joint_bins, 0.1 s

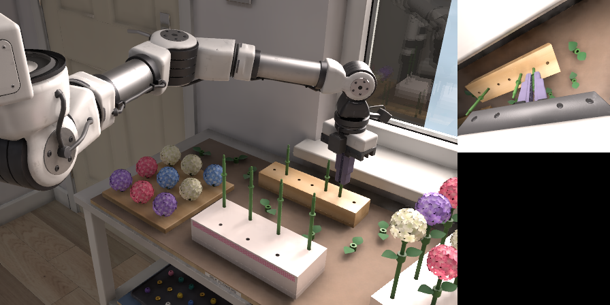R joints -33 93 100 73 85 81 140, 858 -30 854, 0 1 -100, 0 -100 -1, 5. Torso joints 639. Base. Camera 120 -595 1408, 53 70 -48, 80 -60 0

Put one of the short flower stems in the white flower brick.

128 131 126 129 126 131 128 0 128 128 128 128
